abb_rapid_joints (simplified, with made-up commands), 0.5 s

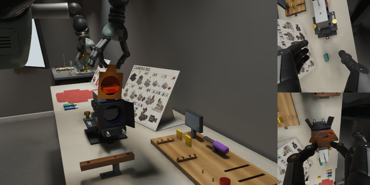R joints 120 18 -108 114 -67 32 17, 407 -23 317, -16 5 -99, -97 17 17, 28, tips 0 -23 144, 23 77 145, 0 22 146, -23 78 145. L joints 118 77 -117 108 -73 30 98, 455 346 279, 0 -48 -88, -90 39 -21, 80, tips 0 49 145, 23 -48 147, 0 -48 147, -23 -48 147. Torso joints 879. Base. Camera 28 -872 406, 48 85 -21, 86 -50 -5
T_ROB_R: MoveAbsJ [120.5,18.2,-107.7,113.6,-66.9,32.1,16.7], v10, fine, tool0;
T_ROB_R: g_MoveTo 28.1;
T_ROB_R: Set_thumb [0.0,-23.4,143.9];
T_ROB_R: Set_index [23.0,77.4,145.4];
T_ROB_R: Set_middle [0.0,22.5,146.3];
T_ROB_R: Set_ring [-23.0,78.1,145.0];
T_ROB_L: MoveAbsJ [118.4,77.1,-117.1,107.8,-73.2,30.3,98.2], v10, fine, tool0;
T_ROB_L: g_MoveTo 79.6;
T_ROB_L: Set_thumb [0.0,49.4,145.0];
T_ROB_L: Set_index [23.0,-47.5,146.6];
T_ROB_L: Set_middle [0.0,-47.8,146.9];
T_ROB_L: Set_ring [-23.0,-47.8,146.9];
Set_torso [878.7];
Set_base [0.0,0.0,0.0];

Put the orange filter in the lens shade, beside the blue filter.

T_ROB_R: MoveAbsJ [119.3,18.5,-108.4,114.0,-66.6,31.1,16.5], v30, fine, tool0;
T_ROB_R: g_MoveTo 13.3;
T_ROB_R: Set_thumb [0.0,16.6,120.1];
T_ROB_R: Set_index [23.0,77.3,145.5];
T_ROB_R: Set_middle [0.0,-34.6,101.3];
T_ROB_R: Set_ring [-23.0,78.0,145.1];
T_ROB_L: MoveAbsJ [118.4,77.1,-117.1,107.9,-73.2,30.3,98.2], v10, fine, tool0;
T_ROB_L: g_MoveTo 80.5;
T_ROB_L: Set_thumb [0.0,50.5,144.9];
T_ROB_L: Set_index [23.0,-47.6,146.5];
T_ROB_L: Set_middle [0.0,-48.2,146.9];
T_ROB_L: Set_ring [-23.0,-48.2,146.9];
